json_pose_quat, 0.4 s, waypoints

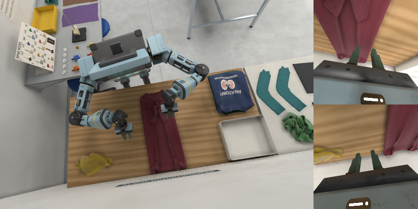R 561 -143 153, 50 -8 -86, 13 99 -1, 30. L 515 188 152, 40 -9 -91, 15 99 -3, 32. Base. Camera 784 104 1270, -33 2 -94, 29 95 -9
{"right": {"position": [0.561, -0.143, 0.153], "rotation": [0.262, 0.064, 0.963, -0.022], "gripper": 0.030}, "left": {"position": [0.515, 0.188, 0.152], "rotation": [0.209, 0.073, 0.975, -0.029], "gripper": 0.032}, "base": [0.000, 0.000, 0.000]}

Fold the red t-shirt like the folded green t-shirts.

{"right": {"position": [0.544, -0.158, 0.152], "rotation": [0.257, 0.064, 0.964, -0.024]}, "left": {"position": [0.527, 0.186, 0.153], "rotation": [0.224, 0.071, 0.972, -0.017]}}
